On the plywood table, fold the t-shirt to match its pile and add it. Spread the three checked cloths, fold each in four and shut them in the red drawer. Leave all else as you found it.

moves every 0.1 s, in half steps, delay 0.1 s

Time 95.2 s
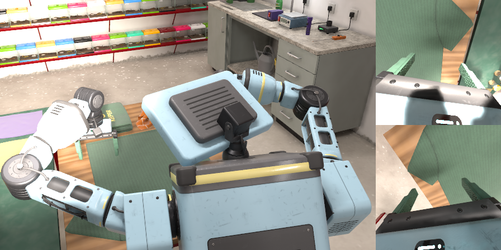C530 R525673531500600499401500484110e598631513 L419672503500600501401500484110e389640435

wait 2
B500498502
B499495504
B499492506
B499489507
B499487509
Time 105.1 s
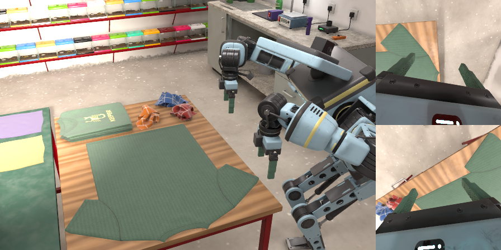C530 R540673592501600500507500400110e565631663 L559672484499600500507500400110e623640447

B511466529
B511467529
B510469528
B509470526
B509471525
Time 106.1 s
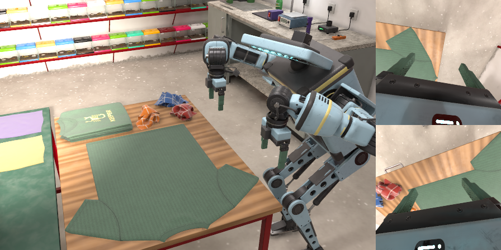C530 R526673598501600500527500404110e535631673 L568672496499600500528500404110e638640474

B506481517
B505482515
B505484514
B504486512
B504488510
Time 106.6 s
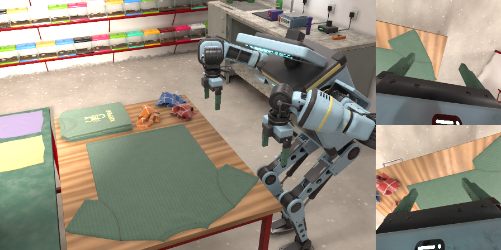C530 R522673599501600500533500406110e527631675 L569672500499600500533500406110e641640482

B503490509
B502492507
B502494505
B501496504
hold
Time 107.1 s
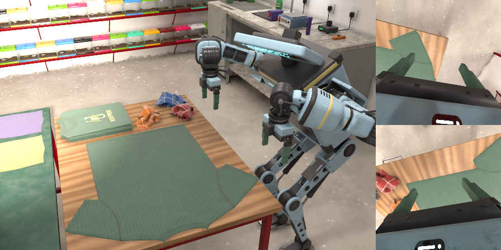C530 R521673599501600500535500406110e524631675 L570672501499600500535500406110e642640485

hold
hold
hold
hold
R487502516500500500496 L494506515500500500496
R469504536500500500488 L487514533500500500488e480508499
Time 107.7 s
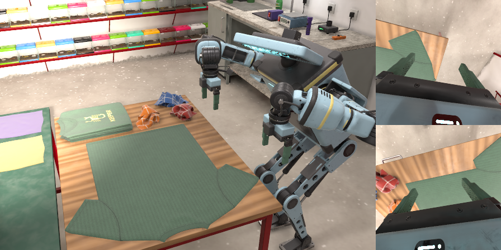C530 R521673600501600500535500406110e523631676 L570672501499600500535500407110e642640485

R451508557 L479524554
R437514573500500500491 L473534567500500500491
R432522578e493522568 L470540574
R434530576500500500490e496522563 L471544572500500500490
R439536569e500522559 L474548563
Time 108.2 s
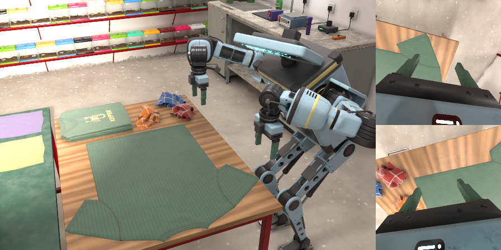C530 R506677617501600500535500406082e522637693 L564680518500600500535500406082e631640487

R448542563500500502491 L477550557502500500491
R456546554 L482552548
R463550543500500500490 L486554537500502500490
R473552531 L490554526
R482554523500502502497 L493556517500500500497
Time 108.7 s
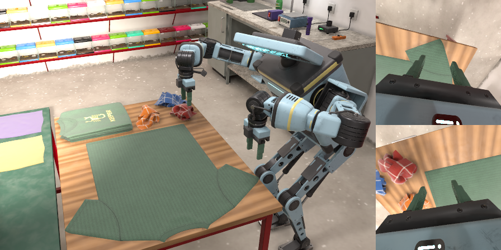C530 R493690632501600500535499406060e522644704 L558694531500600500535500406060e622643488

R490562516 L497558509e490516500
R495570509500500500496 L500560502500500500496e496514499
R497576505e497528507 L500560500e498508498
R496578503 L500558500e495524497
R498564502 L500546500
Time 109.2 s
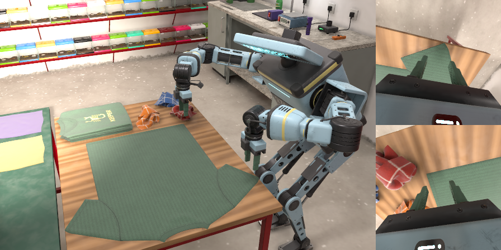C530 R491706635500600500535500406053e521651707 L558709533501600500535499406053e620646488

R500546500 L502534500
R500522500 L500516498
hold
L500500500
hold
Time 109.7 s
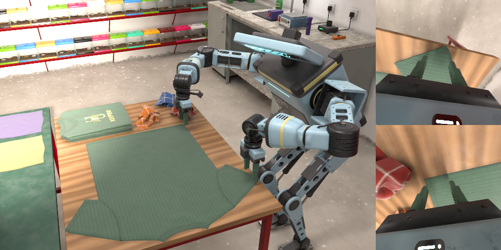C530 R491717636500600500535500406053e521655707 L558717533500600500535499406053e619650488

R500500500
R500506500 L500504500
R500510500 L500510498
R500514500 L497514496
R500518500 L497518496
R500522502 L498520498
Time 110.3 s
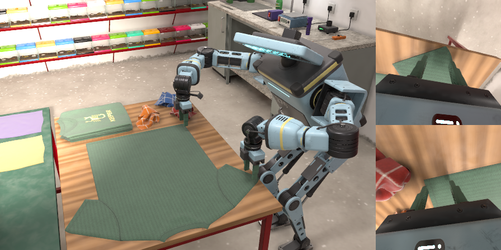C530 R491719636500600500535500406053e521656707 L557719532500600500535500406053e619651488

R500520502 L500520498
R500520500 L500520498
R500520500 L500520500
R500516500 L500516500
R500512500 L500512500500500500497
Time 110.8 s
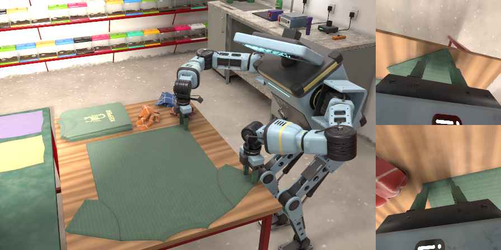C530 R491725636500600500535500406053e521659707 L557724532500600500535500406053e618654488

L500510500500500500500
hold
R500500498500500500497 L502510498
hold
hold
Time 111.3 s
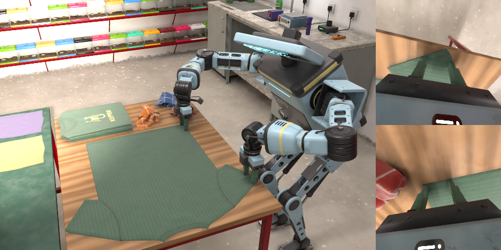C530 R491725636500600500535500406050e521660707 L557724532500600500535500406050e618654488

L502510498500500500503
hold
hold
R500500500500500500503 L502510500498500498497
hold
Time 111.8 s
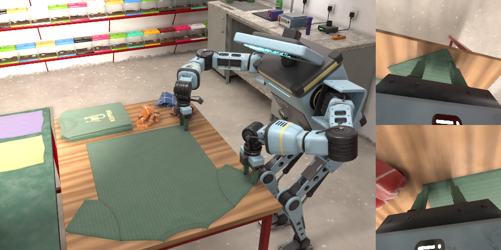C530 R491725636500600500535500406050e521660707 L557724532499600501535501406052e619654487

hold
R498500498500500500497 L502510498
R498502498
R500506498 L502506498
R500506500 L502504498500500498503
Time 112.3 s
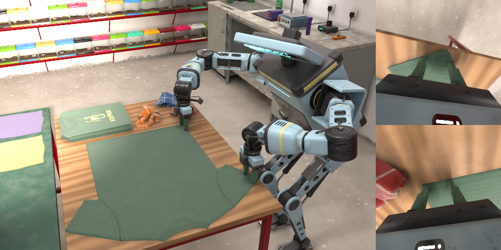C530 R491726636500600500535500406050e521660707 L557724532499600500535501406050e618654488

R500504500
hold
R500504500500500500503 L502504500498500498497
hold
R500504500500500500497 L500506500500500500500
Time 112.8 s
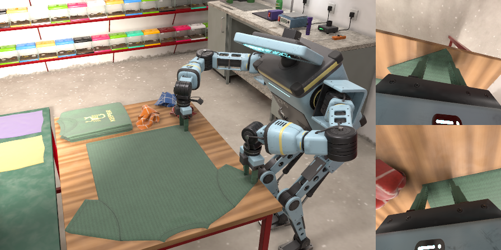C530 R491726636500600500535500406053e521660707 L557724532500600500535500406050e618654488

hold
L502504498
hold
L502504500500500498503
hold
R500504500500500498493 L500506500498500498493
R502504498
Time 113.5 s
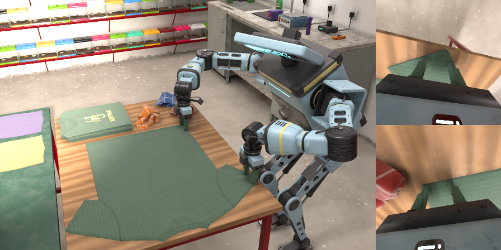C530 R491726636499600500535500406050e521660707 L557724532500600501535501406050e618654488

R501504496500500500492 L502504500500500500490
R501504496 L502506498500500500494
R503504493500500500494 L502506498500500498490
R503504493 L500504500
R503504495500500498493 L500504500500500498493
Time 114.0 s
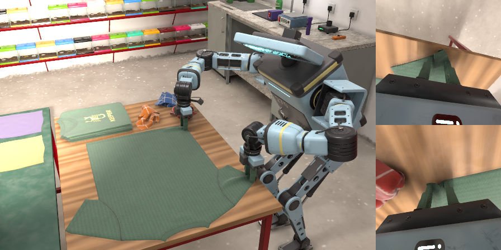C530 R492726635499600500535500406030e520660706 L557724532500600501535501406030e618654488

R501504496
R501504496502500500493 L502504500498500500494
R503504495 Le500494500
R503504495500500498494 L500506500500500500493
R503506493 L500506502
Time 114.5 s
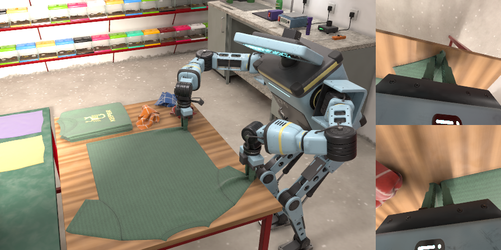C530 R492726634500600500535501406011e520660705 L557724532499600500535500406012e618653488

R501506494500500500496 L500504502500500498496
R501504496
R503506495500500500495
R503506495
R503506495
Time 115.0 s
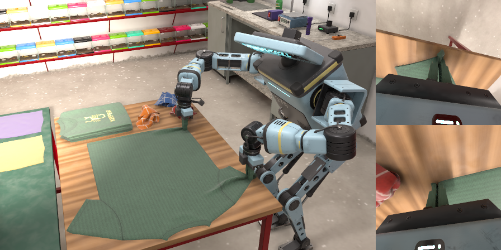C530 R493726632499600500535500406003e520660704 L557724533500600500535500406005e617653488

R501506496
hold
hold
hold
R507498503 L507498503
R515492506 L515492508
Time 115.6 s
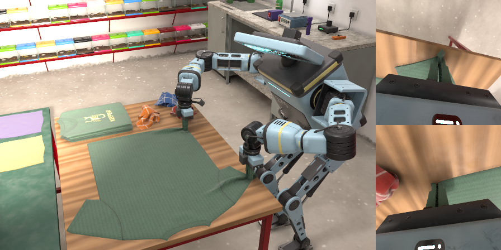C530 R493726632499600500535500406003e520660704 L557724533500600500535500406005e618653488

R526490510e505486519 L526490512501500496500
R535492514 L537492514503500493500
R539496518 L543496515504500489500
R543500517 L547500516504500487500
R545500517 L548500518504500487500
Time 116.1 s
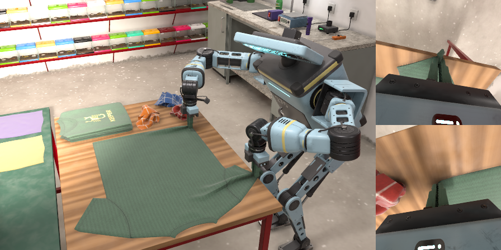C530 R502724635499600500535500406003e522658710 L566722536506600502535500406005e621653487

R548500518 L550500518506500487500
R550500520e507502515 L550500518506500485500e512496496
R550502520e508498525 L552500518506500485500
R550500520e510496525 L552498520506500487500
R552498520e510496525 L554498519504500487500
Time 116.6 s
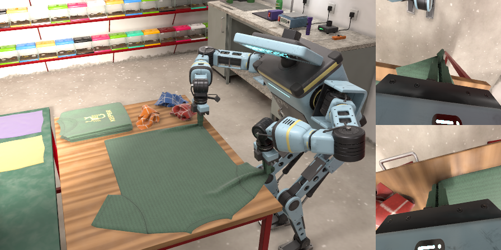C530 R515724640500600500535500406003e524658717 L580723541518598507535500406005e625653486

R556500521 L554500521504500487500
R557504523 L556502519506500485500
R554500519 L552498520506500487500
R552502520 L550498518504500489500
R541500515 L541498513503500491500
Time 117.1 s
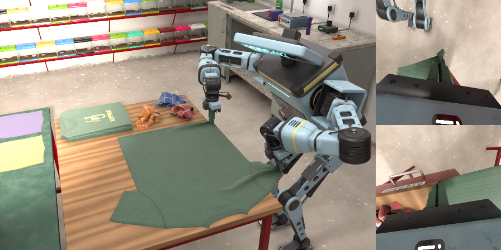C530 R530724645500600500535500406003e527659722 L594722546530595511535500406005e629655484

R528500512 L528500510503500493500
R513500506 L513500506
hold
R500500500 L500500500
hold
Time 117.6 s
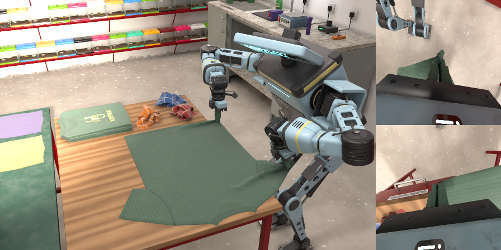C530 R535724647500600500535500406003e528659724 L599722548533593513535500406005e631656484

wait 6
R498496500 L496490499
R496490499 L491476497
R491482497500500498500 L483462495
R489476496502500498500e499482494 L478452491498500502500e499472504
R487474496502500498500 L472444488
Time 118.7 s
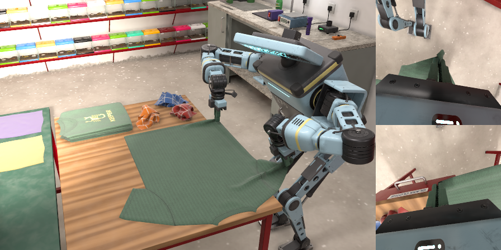C530 R534721647501600500535500406003e528657723 L597716547533594513535500406005e630652485

R487474494502500498500 L467444487498500502500
R485476494502500498500 L465448488498500502500
R483474493502500498500 L465448486
R481476493501500496500 L463452486498500502500
R481478493 L461456486
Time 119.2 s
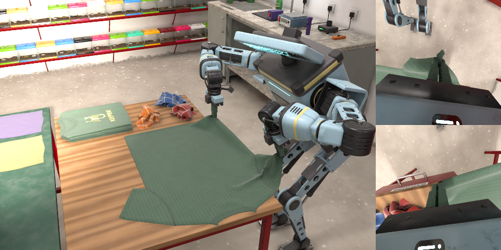C530 R530714645503600501535500406003e527654721 L588701544531595511535500406005e628646486

R481482493501500496500 L459458485498500502500
R480482491503500493500 L457460483e482474511
R478482491505500491500e491488483 L454464481
R476482492505500491500 L452464482
R474480490504500489500 L448462480
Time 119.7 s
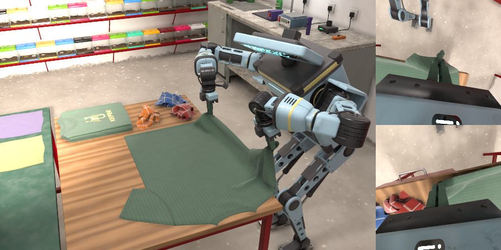C530 R524709643510599504535500406003e525651718 L576690539529595511535500406005e622641489

R472482490504500489500 L446466479
R472486490504500489500 L444470479
R472488488504500489500 L444474479
R472490488504500489500 L442478479e461484521
R472492490504500489500 L441484477e465486520
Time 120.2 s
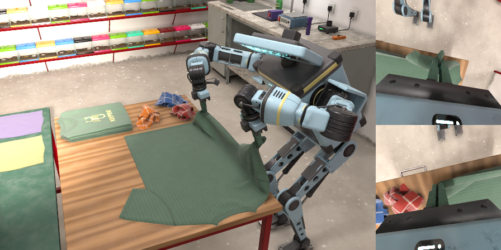C530 R517705641519598507535500406003e523651712 L562682534529595511535500406005e614638492

R474496490504500489500 L444492479500500500500e463494520
R474500490506500489500 L448502478501500496500e459504521
R474504490506500489500 L448510478501500494500e455508524
R474510490504500489500 L448520480503500491500e452508528
R476514490504500489500 L450528482503500491500e453502532
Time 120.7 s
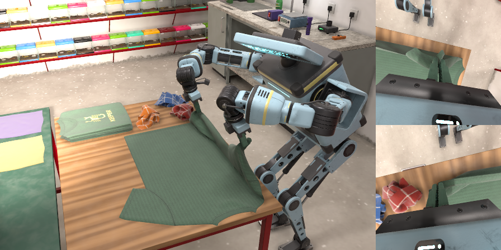C530 R509704638531594512535500406003e520652702 L546681528533594512535500406005e600638500

R478514491504500489500 L455530483503500493500e457502532
R483512495503500491500 L465524488501500496500e464504526
R489508496501500496500 L476518492
R496504499 L489510496500500498500
hold
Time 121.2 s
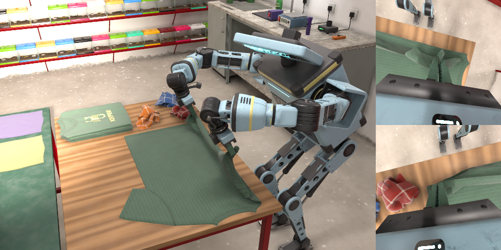C530 R504707636538591514535500406003e519654697 L536687525538591514535500406005e591639507

hold
hold
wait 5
L502500500 B501500500
R504500501 L504500501 B502500500
R506502501 L505500503 B503500500
